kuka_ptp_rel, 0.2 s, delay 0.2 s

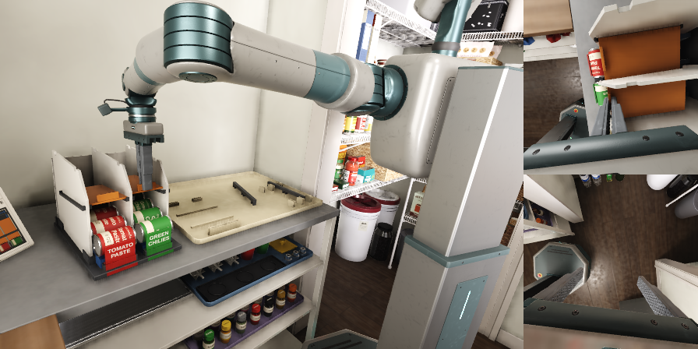R joints 21 109 -54 139 -102 56 -140, 278 -497 143, 0 0 -100, 0 -100 0, 128. L joints 72 110 -85 102 -85 81 -75, 265 722 184, -8 -3 -100, 92 39 -8, 5. Torso joints 763. Base. Camera -527 752 467, 87 -40 -29, -39 -92 10

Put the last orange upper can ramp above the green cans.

R: PTP_REL {A1 -0.01, A2 -0.06, A3 0.08, A4 0.00, A5 0.02, A6 0.10, A7 0.03}
L: PTP_REL {A1 -0.46, A2 -0.99, A3 0.23, A4 -1.14, A5 0.62, A6 1.34, A7 -0.28}
L: GRIP(0.1)
